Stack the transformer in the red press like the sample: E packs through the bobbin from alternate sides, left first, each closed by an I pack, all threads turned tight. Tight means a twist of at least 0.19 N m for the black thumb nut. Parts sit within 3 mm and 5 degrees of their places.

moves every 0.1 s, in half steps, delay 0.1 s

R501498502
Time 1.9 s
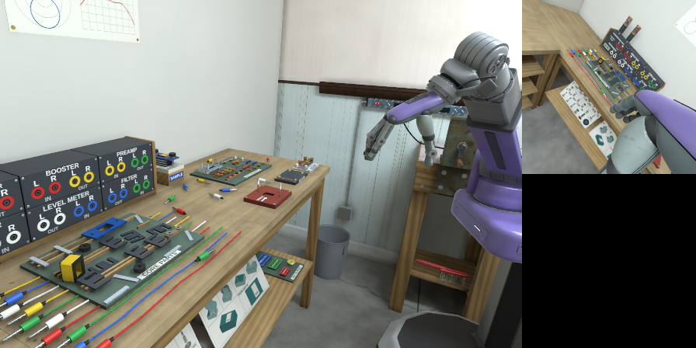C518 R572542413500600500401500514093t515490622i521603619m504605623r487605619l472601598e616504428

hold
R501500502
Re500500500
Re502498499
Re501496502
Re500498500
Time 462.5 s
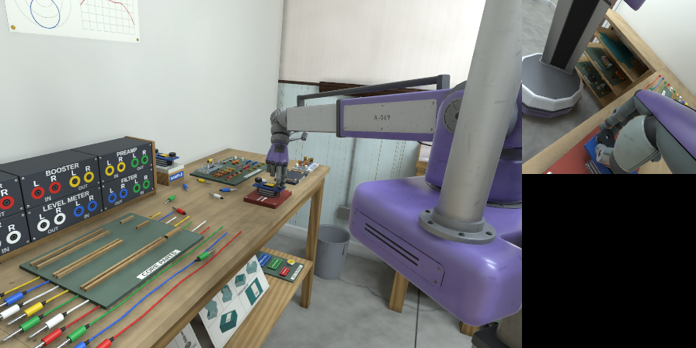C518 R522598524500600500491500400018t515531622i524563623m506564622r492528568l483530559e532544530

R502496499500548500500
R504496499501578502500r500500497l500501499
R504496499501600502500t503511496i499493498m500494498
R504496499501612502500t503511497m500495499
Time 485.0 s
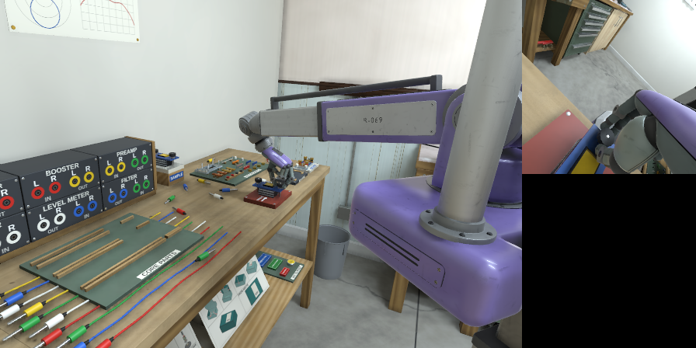C518 R522599524500600500594500465019t514530622i524565623m506564623r492528564l483531556e509544509

R502496499500450500500t501499500i500501500r500500499
R502496499500410500500t501498500i500501500m500500499r501500500
R501496497500388500500t501495500i500504500m500503500
R503496497500380500500t501495500m500504500
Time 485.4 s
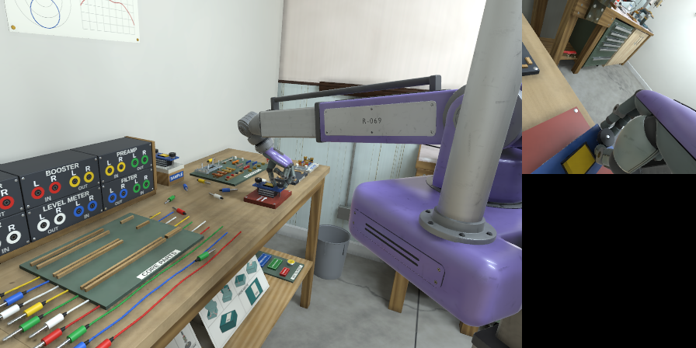C518 R522599524500600500600500503022t515529622i524567623m506566622r493528565l483531556e509544503

R503496497500380500500t500497500i500502500
R503498497503378501500r499501504l500500502
R503498497503378501500r499500506l499500508
R503498497501380502500m500501500r499500506l499500506
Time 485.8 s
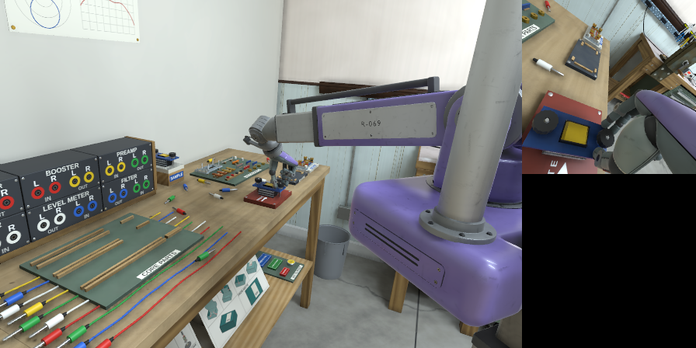C518 R522599524500600499566500576029t515525622i524570623m506569623r492529567l483531558e520543484

R504498499501382502500r499502508l499501509
R504498501501384504500r499502505l500501505
R506498498501390504500r500502505l500502504
R504496501501396504500l500501502
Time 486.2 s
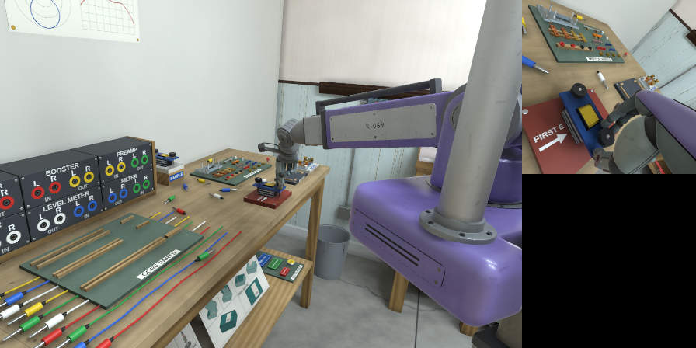C518 R522599523501600499491501600030t515525622i524570623m506570623r491530576l482532567e539542476

R505496502501402504500l500500503
R503496503499400504500l500500503
R503498503499396503500i501502500
R501498502499388503500
